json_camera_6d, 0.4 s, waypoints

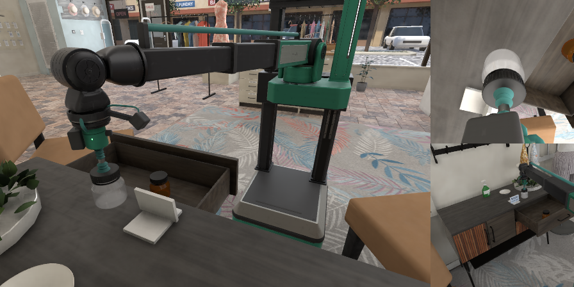R -224 53 468, 1 91 42, -17 -42 89, 0. Camera 1094, -1 -91 -42
{"arm": {"position": [-0.224, 0.053, 0.468], "rotation": [-0.985, 0.080, -0.153, -0.173, -0.415, 0.893], "gripper": 0.000}}

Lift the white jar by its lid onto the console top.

{"arm": {"position": [-0.224, 0.063, 0.472], "rotation": [-0.985, 0.079, -0.154, -0.173, -0.414, 0.894], "gripper": 0.000}}
